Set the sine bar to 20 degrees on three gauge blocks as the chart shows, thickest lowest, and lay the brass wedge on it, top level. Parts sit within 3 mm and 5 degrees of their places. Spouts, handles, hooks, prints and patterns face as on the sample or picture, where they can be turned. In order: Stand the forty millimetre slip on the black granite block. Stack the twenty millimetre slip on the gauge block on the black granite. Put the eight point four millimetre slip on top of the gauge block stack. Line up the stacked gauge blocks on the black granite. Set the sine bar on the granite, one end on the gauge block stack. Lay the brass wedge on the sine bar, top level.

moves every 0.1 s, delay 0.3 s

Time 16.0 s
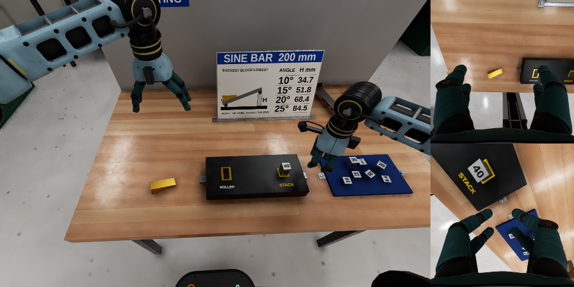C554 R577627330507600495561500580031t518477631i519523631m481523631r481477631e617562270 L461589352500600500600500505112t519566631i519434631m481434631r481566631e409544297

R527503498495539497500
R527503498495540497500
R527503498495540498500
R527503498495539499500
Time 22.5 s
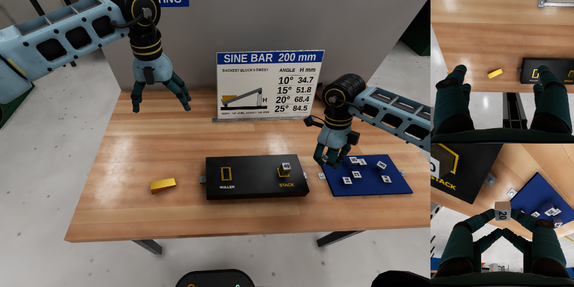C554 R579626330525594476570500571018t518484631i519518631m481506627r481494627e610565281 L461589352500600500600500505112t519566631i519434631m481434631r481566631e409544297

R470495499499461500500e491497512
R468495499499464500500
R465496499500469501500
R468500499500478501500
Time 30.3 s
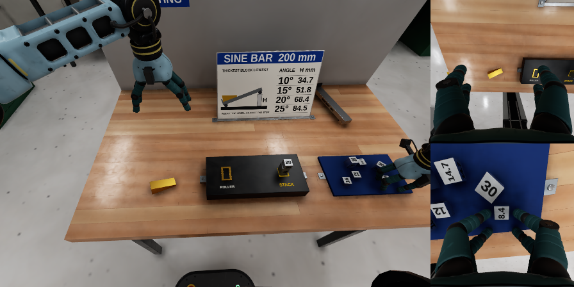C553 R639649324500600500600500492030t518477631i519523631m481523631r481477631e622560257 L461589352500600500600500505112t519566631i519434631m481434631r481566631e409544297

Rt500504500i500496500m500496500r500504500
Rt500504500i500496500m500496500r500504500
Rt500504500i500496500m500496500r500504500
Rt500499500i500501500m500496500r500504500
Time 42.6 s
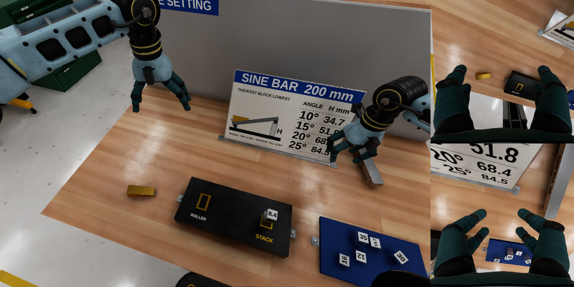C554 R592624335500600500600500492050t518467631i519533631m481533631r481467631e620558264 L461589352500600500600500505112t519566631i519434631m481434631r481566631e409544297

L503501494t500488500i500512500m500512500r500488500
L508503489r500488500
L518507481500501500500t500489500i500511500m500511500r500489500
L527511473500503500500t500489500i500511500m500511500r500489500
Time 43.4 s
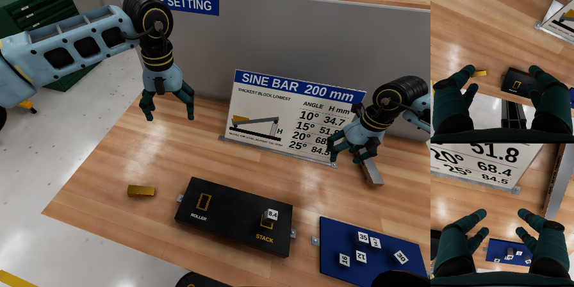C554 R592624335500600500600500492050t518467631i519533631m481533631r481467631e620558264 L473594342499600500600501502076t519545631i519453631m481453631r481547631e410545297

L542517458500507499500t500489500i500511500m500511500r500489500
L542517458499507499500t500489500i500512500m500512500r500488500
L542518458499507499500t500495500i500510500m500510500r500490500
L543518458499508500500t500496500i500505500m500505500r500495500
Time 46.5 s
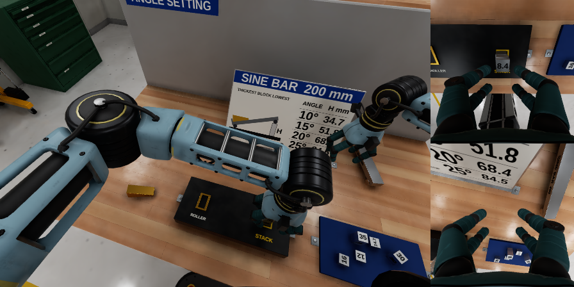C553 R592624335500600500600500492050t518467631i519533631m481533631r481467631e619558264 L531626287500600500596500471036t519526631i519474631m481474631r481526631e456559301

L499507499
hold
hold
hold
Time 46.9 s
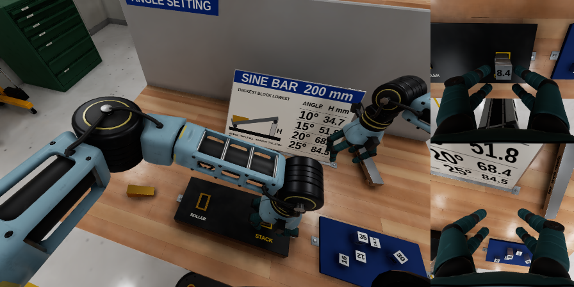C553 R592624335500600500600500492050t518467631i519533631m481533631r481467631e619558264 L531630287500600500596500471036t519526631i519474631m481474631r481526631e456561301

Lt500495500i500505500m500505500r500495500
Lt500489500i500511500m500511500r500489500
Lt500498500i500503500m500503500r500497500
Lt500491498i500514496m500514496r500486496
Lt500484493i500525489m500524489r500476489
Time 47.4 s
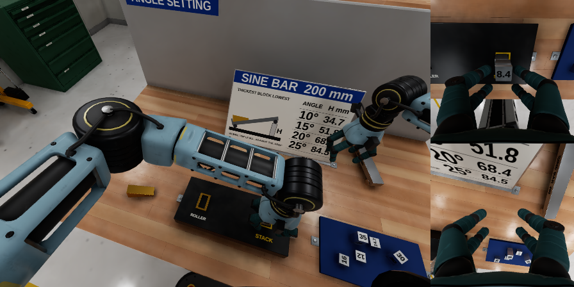C553 R592624335500600500600500492050t518467631i519533631m481533631r481467631e619558264 L531630287500600500596500471023t519519631i519480631m481480631r481520631e456561300

Lt500477490i500533483m500532483r500468483
Lm500523487r500477487
L499498499t500478490i500532482
L498498499
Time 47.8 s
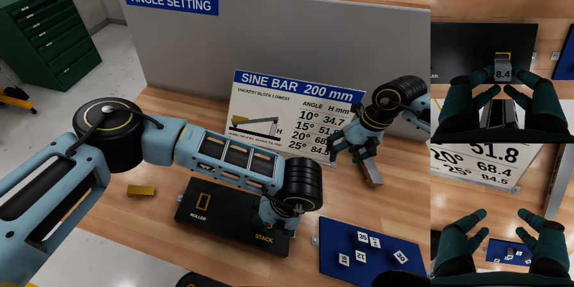C553 R592624335500600500600500492050t518467631i519533631m481533631r481467631e619558264 L531630287500600500596500471018t519517630i519483630m481495625r481505625e456561300

hold
L497499500
hold
L498500500
hold
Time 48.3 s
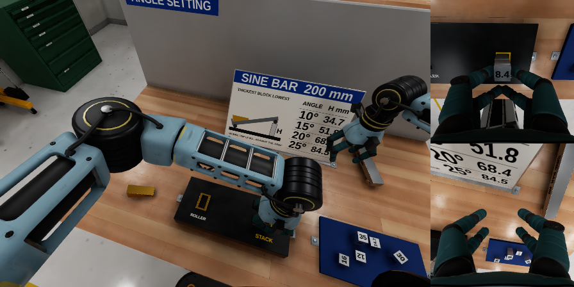C553 R592624335500600500600500492050t518467631i519533631m481533631r481467631e619558264 L530630287500600500596500471017t519517630i519483630m481495625r481505625e456561301

hold
hold
Lt500484493i500525488m500514492r500486492
Lt500494498i500509497m500505498r500495498
Lt500501500i500499500m500499500r500501500
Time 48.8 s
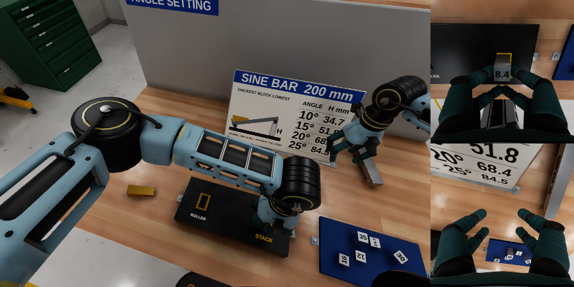C553 R592624335500600500600500492050t518467631i519533631m481533631r481467631e619558264 L530630288500600500596500471018t519517630i519483630m481495626r481505626e456561301

Lt500503500i500497500m500497500r500503500
Lt500505500i500495500m500495500r500505500
Lt500508500i500493500m500488503r500512503
Lt500506501m500486504r500514504
Lt500503501m500487504r500513504
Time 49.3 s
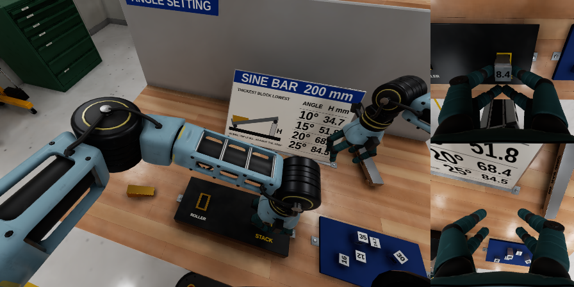C553 R592624335500600500600500492050t518467631i519533631m481533631r481467631e619558264 L530630288500600500596500471023t519520630i519480630m481492626r481508626e456561301

L499500499m500491503r500509503
L500505498500499500500
L500510498i500500501m500497501r500503501
L500517498500498500500m500498500r500502500
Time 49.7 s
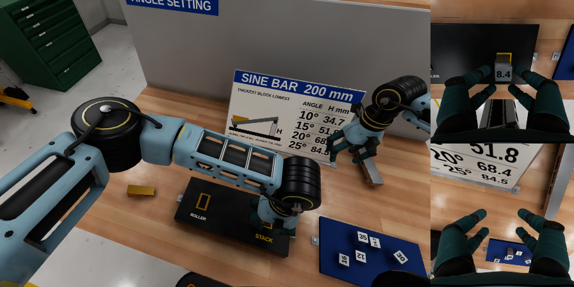C553 R592624335500600500600500492050t518467631i519533631m481533631r481467631e619558264 L530630288500600500596500471036t519526631i519474630m481477630r481523630e456561301

L500521499
L499519499
L499514499
L499507499
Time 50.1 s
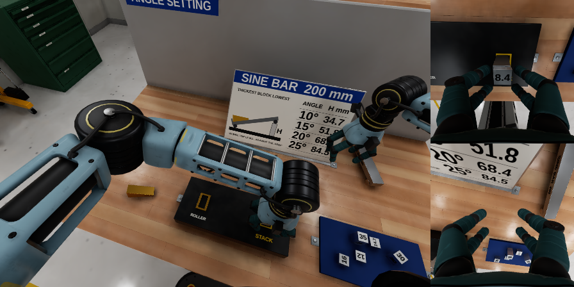C553 R592624335500600500600500492050t518467631i519533631m481533631r481467631e619558264 L531636288500600500596500473036t519526631i519474631m481474631r481526631e457564300

L499503499
hold
hold
hold
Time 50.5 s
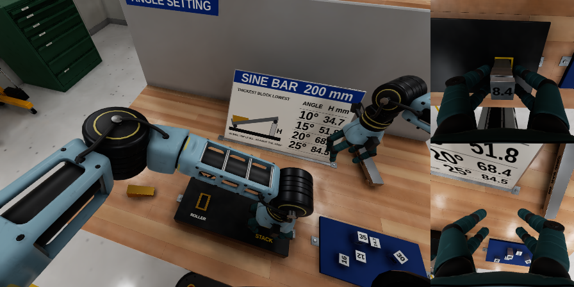C553 R592624335500600500600500492050t518467631i519533631m481533631r481467631e619558264 L531639288500600500596500473036t519526631i519474631m481474631r481526631e457565300

Lt500489500i500511500m500511500r500489500
Lt500494499i500509498m500509498r500491498
Lt500497500i500505500m500504500r500496500
Lt500495500i500501500m500504500r500496500
Lt500496500
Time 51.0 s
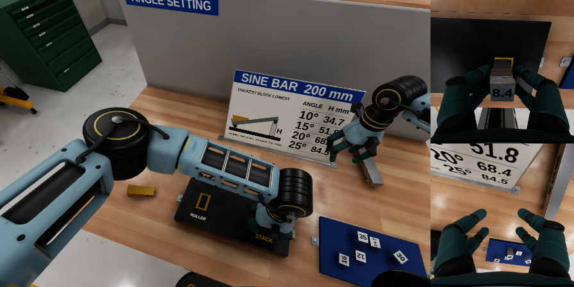C553 R592624335500600500600500492050t518467631i519533631m481533631r481467631e619558264 L531640288500600500596500473023t519519631i519480631m481481631r481519631e457566300

Lt500498500m500504501r500496501
Lt500493497i500514495m500510496r500490496
Lt500485494i500526489m500521490r500479490
Lt500482491i500530485m500524486r500476486
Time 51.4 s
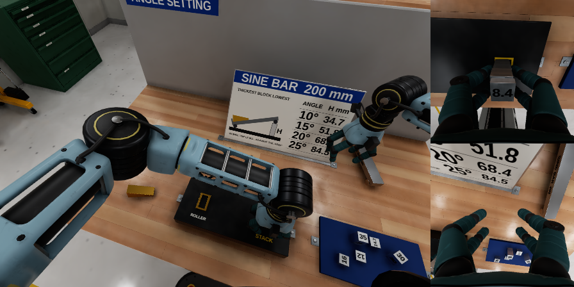C553 R592624335500600500600500492050t518467631i519533631m481533631r481467631e619558264 L531640288500600500596500473022t519518631i519480632m481484631r481516631e457566300

L499498498t500483493i500527487m500515492r500485492
L500498498i500527488
L501498497i500526488m500512494r500488494
L501499497t500484494
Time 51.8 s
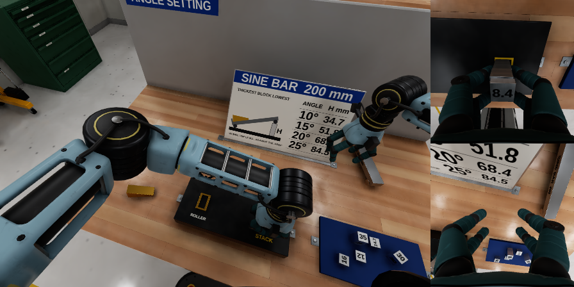C553 R592624335500600500600500492050t518467631i519533631m481533631r481467631e619558264 L531640288500600500596500473018t519516630i519482631m481495626r481505626e457566299

Lt500485494i500525489m500511495r500489495
Lm500510495
Li500524489r500490495
Lt500486495i500523490m500509496
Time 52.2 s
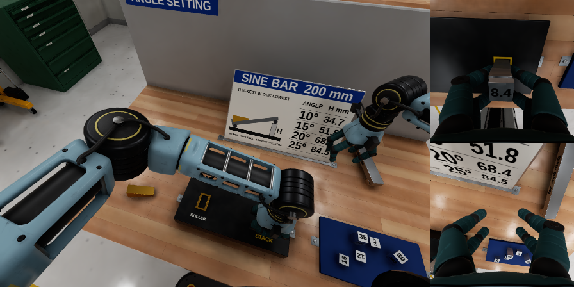C554 R592624335500600500600500492050t518467631i519533631m481533631r481467631e619558264 L531640287500600500596500473018t519516630i519482631m481494627r481506627e458566299

Lr500491496
hold
hold
Lt500493498i500512496m500504498r500496498
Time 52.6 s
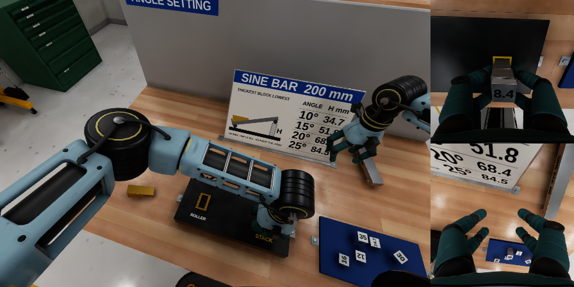C553 R592624335500600500600500492050t518467631i519533631m481533631r481467631e619558264 L531640287500600500596500473018t519517631i519482631m481494627r481506627e458566299

Lt500500499i500499500m500500499r500500499
Lt500502500i500498500m500498500r500502500
Lt500504500i500496500m500496500r500504500
Lt500510500i500491500m500487502r500513502
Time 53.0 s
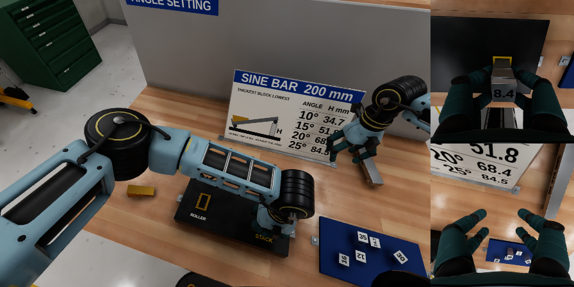C553 R592624335500600500600500492050t518467631i519533631m481533631r481467631e619558264 L531640287500600500596500473020t519518631i519482631m481493627r481506627e458566299

Lm500485503r500516503
Lt500505500i500495500m500486503r500514503
Lm500490502r500510502
hold
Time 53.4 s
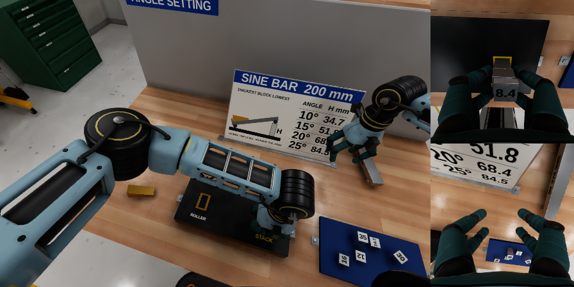C553 R592624335500600500600500492050t518467631i519533631m481533631r481467631e619558264 L531639287500600500596500473036t519526631i519474631m481483629r481517629e458566299

hold
L499498499r500502500
L499494499m500499500
L498488499
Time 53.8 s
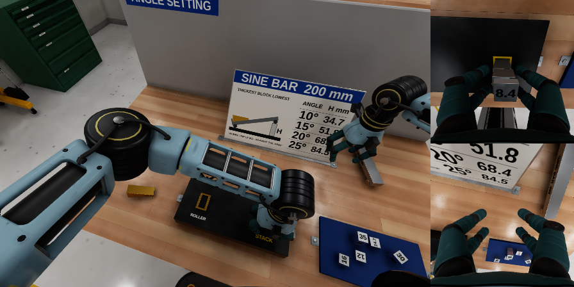C553 R592624335500600500600500492050t518467631i519533631m481533631r481467631e619558264 L531639287500600500596500473039t519527631i519473631m481474631r481526631e458566299

L498481498500501500500
L499476498
L500474497
L500476497500501500500
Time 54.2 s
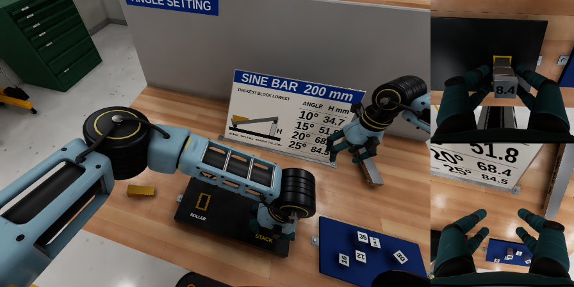C553 R592624335500600500600500492050t518467631i519533631m481533631r481467631e619558264 L531637287500600500596500473039t519527631i519473631m481474631r481527631e457564300

L499482497
L499488498
hold
hold
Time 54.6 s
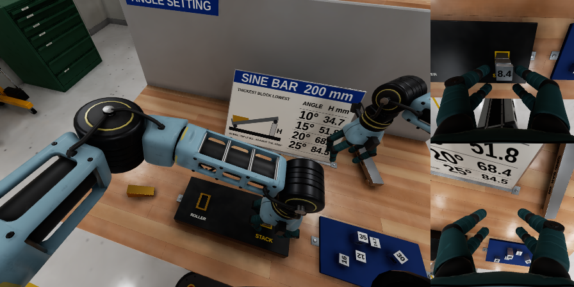C553 R592624335500600500600500492050t518467631i519533631m481533631r481467631e619558264 L531628286500600500596500471039t519527631i519473631m481473631r481527631e457560301

hold
hold
L500501499
hold
L500501499
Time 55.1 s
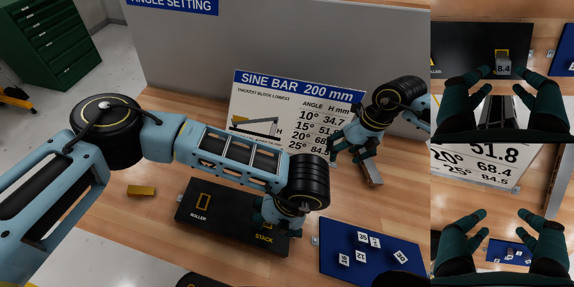C553 R592624335500600500600500492050t518467631i519533631m481533631r481467631e619558264 L531626286500600500596500471039t519527631i519473631m481473631r481527631e457559301

hold
hold
hold
Lt500496500i500506499m500505500r500495500
hold
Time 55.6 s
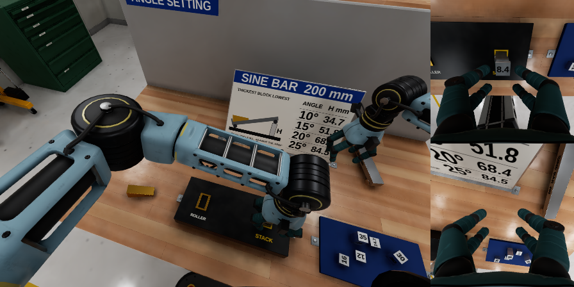C553 R592624335500600500600500492050t518467631i519533631m481533631r481467631e619558264 L531627286500600500596500471038t519527631i519473631m481473631r481527631e457560300

Lt500496500i500506500
Lt500496500i500505500m500505500r500495500
Lt500496500i500504500m500504500r500496500
Lt500496500i500505500m500504500r500496500
Lt500496500i500505500m500504500r500496500
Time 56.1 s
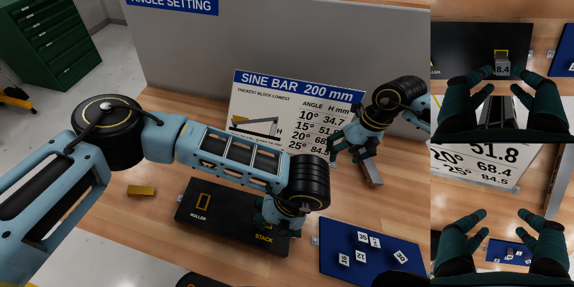C553 R592624335500600500600500492050t518467631i519533631m481533631r481467631e619558264 L531627286500600500596500471026t519522631i519480631m481479631r481521631e457560300

Lt500498500i500502500m500504500r500496500
Lt500501500i500499500m500504500r500496500
Lm500504500r500496500
Lm500504500r500496500
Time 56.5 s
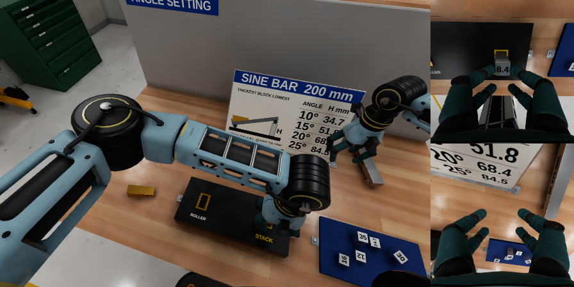C553 R592624335500600500600500492050t518467631i519533631m481533631r481467631e619558264 L532627286500600500596500471022t519519631i519482631m481484631r481516631e457560301

Lm500504500r500496500
Lm500504500r500496500
Lm500504500r500496500
Lm500504500r500496500
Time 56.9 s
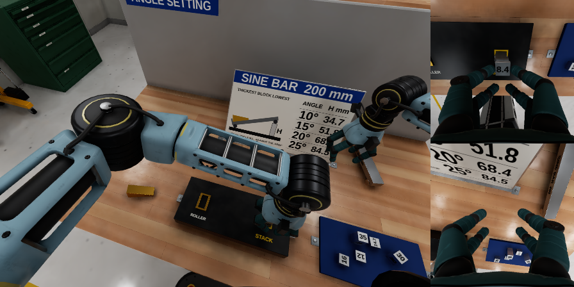C553 R592624335500600500600500492050t518467631i519533631m481533631r481467631e619558264 L531627286500600500596500471024t519521631i519481631m481488631r481512631e457560300

Lm500504500r500501500
Lm500504500
Lt500497500i500505499m500503499r500497499
Lt500494499i500510497m500506497r500490497
